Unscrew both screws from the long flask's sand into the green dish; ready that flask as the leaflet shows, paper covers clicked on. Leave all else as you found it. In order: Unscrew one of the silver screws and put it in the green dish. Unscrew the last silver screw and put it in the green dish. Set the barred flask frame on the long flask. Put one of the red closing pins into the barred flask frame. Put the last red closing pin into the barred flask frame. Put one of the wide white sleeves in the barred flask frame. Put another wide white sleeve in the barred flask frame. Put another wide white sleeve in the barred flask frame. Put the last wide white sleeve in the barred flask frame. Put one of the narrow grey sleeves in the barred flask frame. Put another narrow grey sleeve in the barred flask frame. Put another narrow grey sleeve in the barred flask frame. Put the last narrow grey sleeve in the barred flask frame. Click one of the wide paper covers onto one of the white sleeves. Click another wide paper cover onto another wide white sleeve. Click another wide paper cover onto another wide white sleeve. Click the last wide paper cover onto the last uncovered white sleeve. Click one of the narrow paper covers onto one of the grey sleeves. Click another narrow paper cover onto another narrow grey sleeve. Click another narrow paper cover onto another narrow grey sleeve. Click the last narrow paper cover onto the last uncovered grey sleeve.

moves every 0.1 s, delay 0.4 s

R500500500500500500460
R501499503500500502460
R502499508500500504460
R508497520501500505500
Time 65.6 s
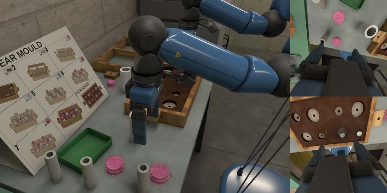C534 R537603465500600500531500595094e614568470 L499600363500600500531500595094e575566368

R515495536502500506460
R518494546502500505469
R519493548502500504500
R520493547502499504500
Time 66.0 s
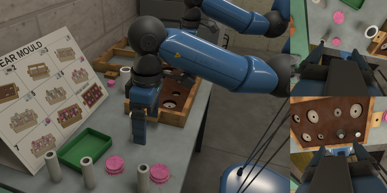C534 R538603467496600500531501595083e616569471 L499600363500600500531500595094e575566368

R519494546502499503500
R516495538502500502500
R511496527
R507498516
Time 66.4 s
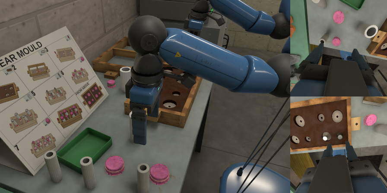C534 R546600487488599502531501595045e625572475 L499600363500600500531500595094e575566368

hold
R500500501
hold
hold
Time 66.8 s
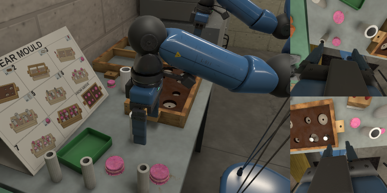C534 R553598502485599504530501595045e631573478 L499600363500600500531500595094e575566368

B502499500
B506496501
B511492502
B517489503
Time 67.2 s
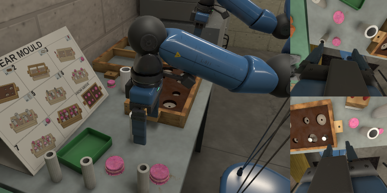C534 R553598503486599504530500595045e631573478 L499600363500600500531500595094e575566368

B522485504
B526482505
B529480506
B532479506
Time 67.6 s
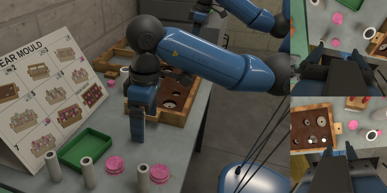C534 R550598505485599505530500595045e629573480 L497600365500600500531500595094e573566370

B533478507
B534478507
B533478506
B532479506
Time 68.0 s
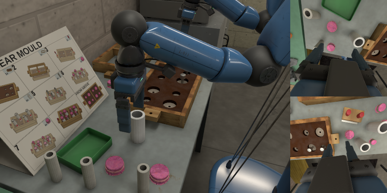C534 R540598516486599504528500596045e619573491 L488600375500600500529500596094e565566380

B530480506
B528481505
L501499499 B524484504
B519487504
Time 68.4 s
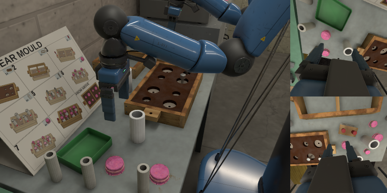C534 R526598528486599504526500596045e607573504 L478600386500600500527500596094e555566392

B514491503
B508494502
hold
hold
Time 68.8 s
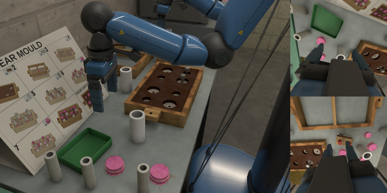C534 R515598537486599503525500597045e596573515 L469600395500600500526500597094e546566402

hold
hold
hold
hold
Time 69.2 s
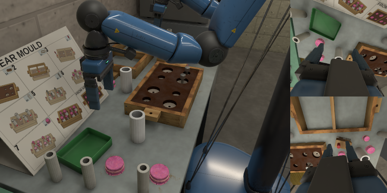C534 R513598539486599503524500597045e592573519 L467600397500600500525500597094e543566406

L503501506499506504460
L509502512499515507460
L519503522499528506460
L528505532498538503500
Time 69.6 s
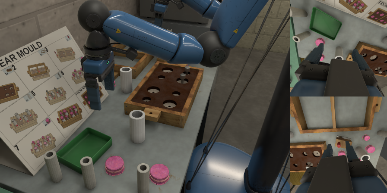C534 R513598539485599504524500597045e592573519 L468600396500600500525500597094e543566405

L531506538497543501460
L531507539497545501460
L531508539497546500472
L532507538498546499500
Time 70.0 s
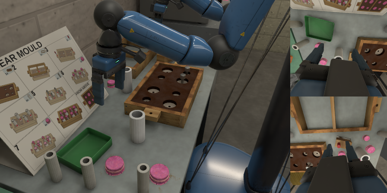C534 R513598539485599504524500597045e592573519 L473601404492600500554505584085e551569408

L533506538498545499500
L533507538498545499500
L533507538498546498500
L532507538498546498500
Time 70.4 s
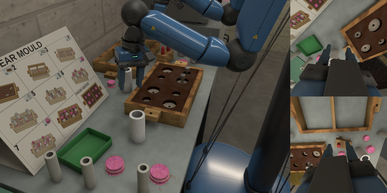C534 R513598539485599504524500597045e592573519 L487604421491600500595508529042e566573412

L532507538498545498500
L532507539498545498500
L533507538499545498500
L533507538499546498500
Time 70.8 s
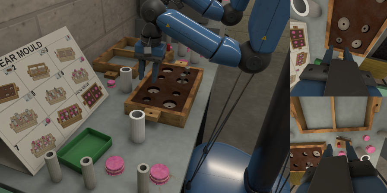C534 R513598539485599504524500597045e592573519 L502607438494600502591506460036e576574412

L532507538499546498500
L532507538499545498500
L532507539500545499500
L531507539500545499500
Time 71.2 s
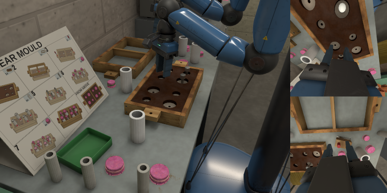C534 R513598539485599504524500597045e592573519 L517611455498600501543502410036e581574411

L531507538500544499500
L529506536501541499500
L522504528501532500500
L514502519501522500500
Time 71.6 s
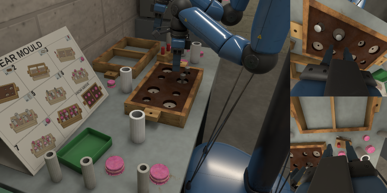C534 R513598539485599504524500597045e592573519 L532614472500600500474500403036e581574412

L507501509501511499500
hold
L500500500
hold
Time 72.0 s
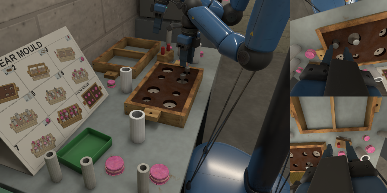C534 R513598539485599504524500597045e592573519 L543616486499600500427499432036e579574416

hold
L501502499
L501506498
L501512499
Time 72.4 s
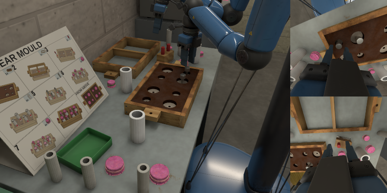C534 R513598539485599504524500597045e592573519 L544616487500600500423501436036e579574417

L500517500
L500519500
L500517500
L500510500
hold
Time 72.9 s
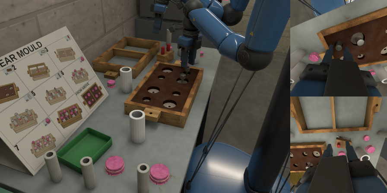C534 R513598539485599504524500597045e592573519 L544619487500600500423501436036e579574416

hold
hold
hold
hold
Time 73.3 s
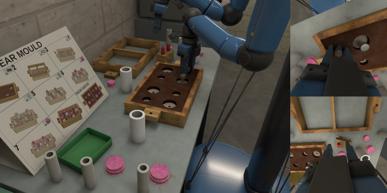C534 R513598539485599504524500597045e592573519 L544626487500600500423501436036e580574415

L501499500
hold
hold
L500500499
hold
L500500500500500500464
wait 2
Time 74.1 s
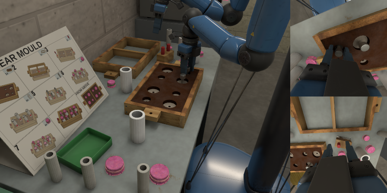C534 R513598539485599504524500597045e592573519 L545626487500600501423501436036e580574415

hold
hold
hold
L500499500500496500500
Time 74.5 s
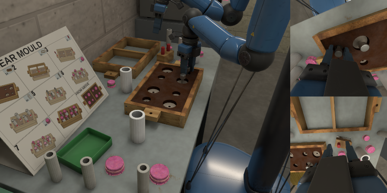C534 R513598539485599504524500597045e592573519 L545626486500600500423501436033e580574415

L500499500499477500500
L501499500499456500500
L501499500499447500500
L501499500499446500500
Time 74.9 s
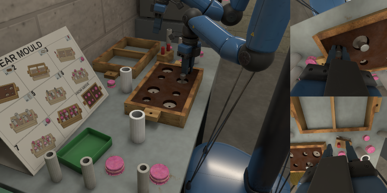C534 R513598539485599504524500597045e592573519 L544626486500600500423501436021e580574415

L501499500499446500500
L501499500499446500500
L501499500499446499500
L501499500500446499500
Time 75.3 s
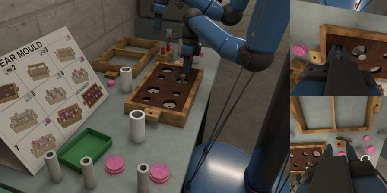C534 R513598539485599504524500597045e592573519 L544626486500600500469501405021e580574415

L501499500500446499500
L501499500500446499500
L501499500500446499500
L501499500500446499500
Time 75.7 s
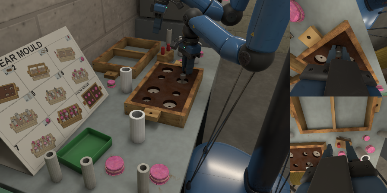C534 R513598539485599504524500597045e592573519 L544626486500600500550501413021e580574415

L501499500500446499500
L501499500500446499500
L501499500501446499500
L501499500501446499500
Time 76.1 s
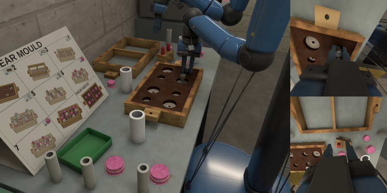C534 R513598539485599504524500597045e592573519 L544626486500600500598501478021e580574415

L501499500501446499500
L501499500501446499500
L501499500501446499500
L501499500501447500500
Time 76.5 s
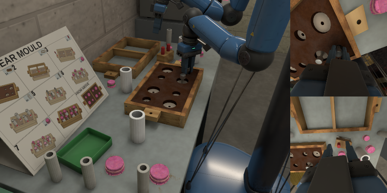C534 R513598539485599504524500597045e592573519 L544626486499600500582501557021e580574415

L501499500501446500500
L501499500501446500500
L501499500501446500500
L501499500501446500500
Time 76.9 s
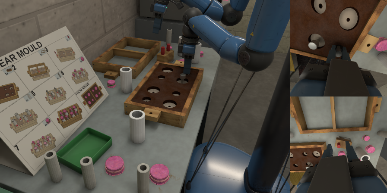C534 R513598539485599504524500597045e592573519 L544626486500600500513501599021e580574415

L501499500501446500500
L501499501501446501500
L501498501500446501500
L501498500500450501500
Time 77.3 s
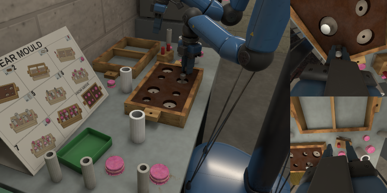C534 R513598539485599504524500597045e592573519 L544626486500600500435501576021e579574415

L501499500500469501500
hold
hold
L501499500500500501500
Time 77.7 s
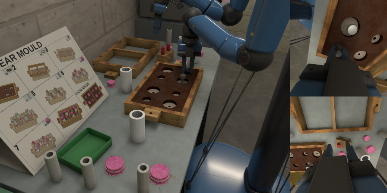C534 R513598539485599504524500597045e592573519 L544626486500600500400500504021e580574415

hold
L501500500500500500500
hold
hold
hold
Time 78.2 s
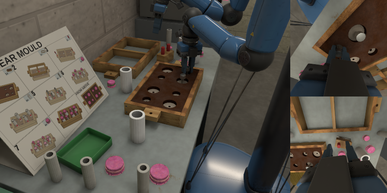C534 R513598539485599504524500597045e592573519 L544626486500600500403500476021e580574415

L501500500500501500514
hold
hold
hold
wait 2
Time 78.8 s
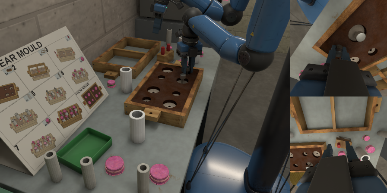C534 R513598539485599504524500597045e592573519 L544626486500600500403500476021e580574415

L500499500500501500500
L499499500500519500500
L500499500500541501500
L500499500500551501500
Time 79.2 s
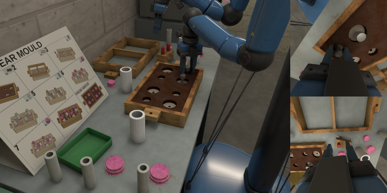C534 R513598539485599504524500597045e592573519 L545626486500600500403500476035e580574415

L500499500500554500500
L500500500500554500500
L500500500500554500500
L500500500500554500500
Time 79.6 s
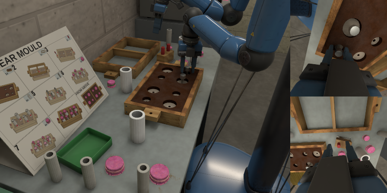C534 R513598539485599504524500597045e592573519 L545626486500600500401500517035e580574415

L500499500500554500500
L500500500500554500500
L501500500500554500500
L501500499500554500500
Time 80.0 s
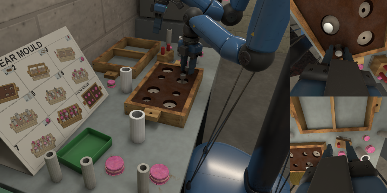C534 R513598539485599504524500597045e592573519 L545626486500600500446500584035e580574415

L500500499500554500500
L500500500500554500500
L500499500500554500500
L500499500500554500500
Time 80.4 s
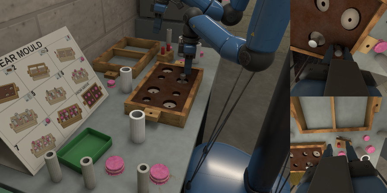C534 R513598539485599504524500597045e592573519 L545626486500600501527499596035e580574415

L500500500500555500500
L500500500500554500500
L500500500500554500500
L500500500500554501500
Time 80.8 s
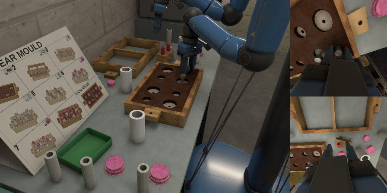C534 R513598539485599504524500597045e592573519 L545625486500600501589499545035e580574415

L500499500500554501500
L500499500500554500500
L500500500500554500500
L500500500500554500500
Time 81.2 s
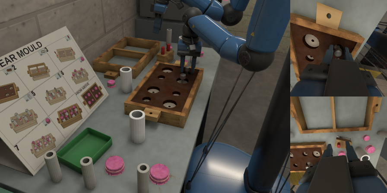C534 R513598539485599504524500597045e592573519 L545626486501600500593499464035e580574415

L500500500500555500500
L500500500500554500500
L500500500501554500500
L500499500501554500500
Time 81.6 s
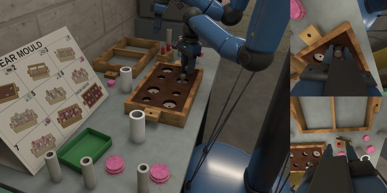C534 R513598539485599504524500597045e592573519 L545626486500600500536500407035e580574415

L500499500500553500500
L500500500500535500500
L500500500500513500500
hold
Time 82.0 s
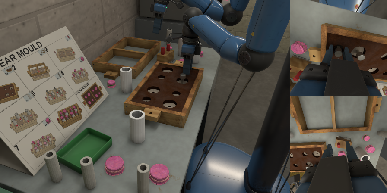C534 R513598539485599504524500597045e592573519 L545626486500600500455500411035e580574415

hold
L501500500500500500465
hold
L500500500
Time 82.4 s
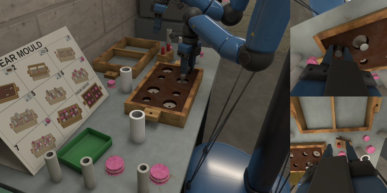C534 R513598539485599504524500597045e592573519 L545626486500600500422500437035e580574415

hold
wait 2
L501499500500491500500
L501499500500470500500
L500499500500453500500
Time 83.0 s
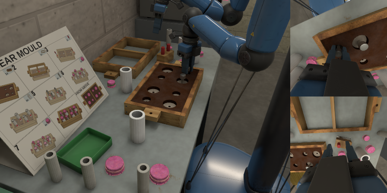C534 R513598539485599504524500597045e592573519 L545626486500600500422500437021e580574415

L500499500500447500500
L500499500500446500500
L500499500500446500500
L500499500500446500500
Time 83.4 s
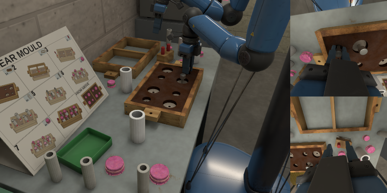C534 R513598539485599503524500597045e592573519 L545626486500600500445500416021e580574415

L500499500500446500500
L500499499500446500500
L501499499500446500500
L501499499500446500500
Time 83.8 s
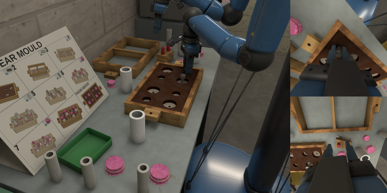C534 R513598539485599503524500597045e592573519 L545625486500600500525500403021e580574415

L501499499500446499500
L501499499500446499500
L501499499500446499500
L501499499500446499500
